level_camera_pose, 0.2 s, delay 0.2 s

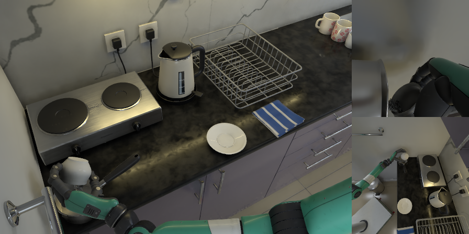R -286 731 448, -42 13 90, -77 -58 -27, 77, tips 23 9 153, 30 105 155, 5 107 154. Camera 873, 0 73 68, 100 -1 0
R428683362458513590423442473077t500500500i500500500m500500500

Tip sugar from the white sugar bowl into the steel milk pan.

R428683361458505591421448466062t500529497i500481499m500490499
